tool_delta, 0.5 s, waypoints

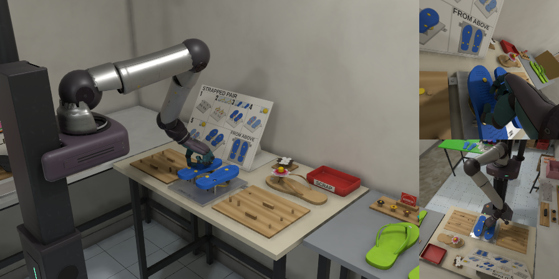R -59 746 1513, 1 100 0, 100 -1 3, 14, tips 17 27 107, 18 67 108, 6 44 74, -10 40 66, -22 39 59. Base. Camera 800, -1 38 92, 100 3 0

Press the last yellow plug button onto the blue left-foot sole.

R615466516500501479501t500500500i500500500m499500500r500500500l500500500 B500500500
